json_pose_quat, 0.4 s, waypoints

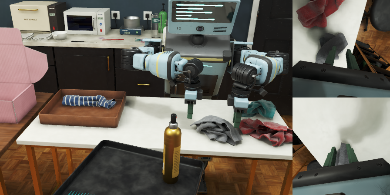R 551 -37 878, 0 1 -100, -99 12 0, 30. L 641 141 898, 0 0 -100, 100 -8 0, 30. Base. Camera 1670 -120 1477, -90 -9 -43, -10 99 1
{"right": {"position": [0.551, -0.037, 0.878], "rotation": [0.006, -0.663, 0.748, 0.004], "gripper": 0.030}, "left": {"position": [0.641, 0.141, 0.898], "rotation": [0.002, -0.734, -0.680, 0.001], "gripper": 0.030}, "base": [0.000, 0.000, 0.000]}

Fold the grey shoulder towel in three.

{"right": {"position": [0.546, -0.042, 0.875], "rotation": [0.027, -0.526, 0.847, 0.079]}, "left": {"position": [0.646, 0.150, 0.890], "rotation": [0.001, -0.641, -0.764, 0.075]}}
